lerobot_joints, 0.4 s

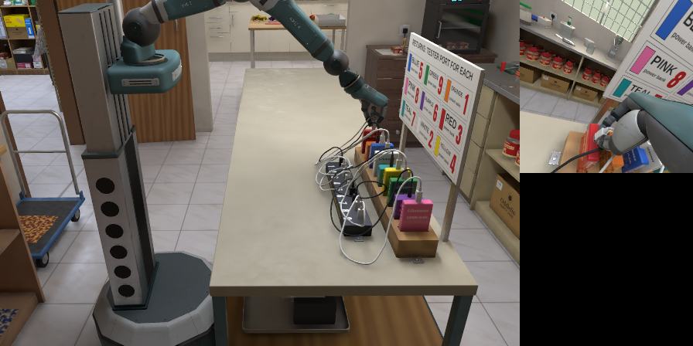R joints 12 63 71 5 20, 786 -126 154, 14 18 -97, 89 -46 5, 0, tips 10 36 124, 18 55 126, 7 45 63. Torso joints 800. Base. Camera 371 -1413 639, 3 89 -45, 100 -4 -1
{"j1.pos": 11.8, "j2.pos": 62.9, "j3.pos": 70.7, "j4.pos": 5.0, "j5.pos": 19.7, "grip.pos": 0, "thumb_x.pos": 10.2, "thumb_y.pos": 35.6, "thumb_z.pos": 123.7, "index_x.pos": 18.0, "index_y.pos": 55.4, "index_z.pos": 126.3, "middle_x.pos": 6.8, "middle_y.pos": 45.3, "middle_z.pos": 62.7, "t1.pos": 800.4, "forward.pos": 0.0, "left.pos": 0.0, "turn_left.pos": 0.0}

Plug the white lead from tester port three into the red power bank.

{"j1.pos": 11.5, "j2.pos": 63.1, "j3.pos": 70.8, "j4.pos": 4.6, "j5.pos": 20.3, "grip.pos": 0, "thumb_x.pos": 16.8, "thumb_y.pos": 54.6, "thumb_z.pos": 117.0, "index_x.pos": 20.0, "index_y.pos": 34.6, "index_z.pos": 117.4, "middle_x.pos": 6.8, "middle_y.pos": 44.9, "middle_z.pos": 63.1, "t1.pos": 800.2, "forward.pos": 0.1, "left.pos": 0.0, "turn_left.pos": 0.0}
